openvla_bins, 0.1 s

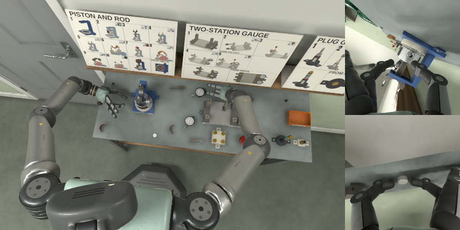R 307 -135 1391, 1 -18 98, -98 -20 -2, 29, tips 0 -24 129, 23 100 131, 0 22 131, -23 103 129. L -272 -78 1298, 92 33 23, 12 -76 64, 36, tips 0 27 145, 23 -103 129, 0 -26 146, -23 -103 129. Base. Camera 1307, 0 -27 -96

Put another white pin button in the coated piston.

128 128 127 128 128 128 26 128 131 128 128 128 128 128 125 128 128 128 128 128 128 128 128 128 128 73 128 128 128 128 128 128 128 128 128 128 128 128 128 128 128
